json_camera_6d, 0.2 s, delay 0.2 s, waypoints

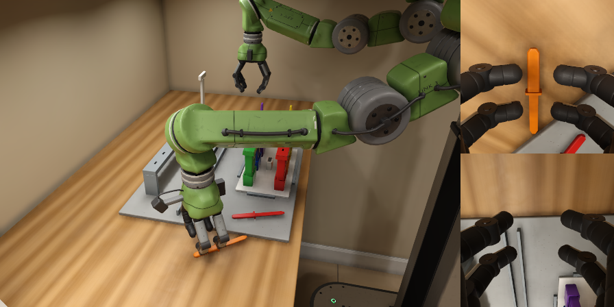R 72 -223 1235, 1 87 49, 97 12 -22, 41, tips 19 -28 147, 18 29 147, -18 28 146, -18 -29 146. L -51 176 744, 4 86 51, -42 -45 79, 24, tips 19 20 131, 18 -20 130, -18 -20 130, -18 20 130. Base. Camera 549, 0 -87 -49
{"right": {"position": [0.072, -0.223, 1.235], "rotation": [0.247, -0.473, 0.846, 0.969, 0.115, -0.219], "gripper": 0.041, "thumb": [0.019, -0.028, 0.147], "index": [0.018, 0.029, 0.147], "middle": [-0.018, 0.028, 0.146], "ring": [-0.018, -0.029, 0.146]}, "left": {"position": [-0.051, 0.176, 0.744], "rotation": [-0.909, 0.247, -0.337, -0.415, -0.451, 0.790], "gripper": 0.024, "thumb": [0.019, 0.020, 0.131], "index": [0.018, -0.020, 0.130], "middle": [-0.018, -0.020, 0.130], "ring": [-0.018, 0.020, 0.130]}, "base": [0.000, 0.000, 0.000]}

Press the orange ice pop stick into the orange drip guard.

{"right": {"position": [0.074, -0.224, 1.235], "rotation": [0.247, -0.460, 0.853, 0.969, 0.113, -0.219], "gripper": 0.041, "thumb": [0.019, -0.029, 0.146], "index": [0.018, 0.029, 0.147], "middle": [-0.018, 0.028, 0.146], "ring": [-0.018, -0.029, 0.146]}, "left": {"position": [-0.051, 0.186, 0.745], "rotation": [-0.906, 0.237, -0.352, -0.423, -0.442, 0.791], "gripper": 0.024, "thumb": [0.018, 0.021, 0.130], "index": [0.018, -0.020, 0.130], "middle": [-0.018, -0.021, 0.130], "ring": [-0.018, 0.021, 0.130]}, "base": [0.000, 0.000, 0.000]}
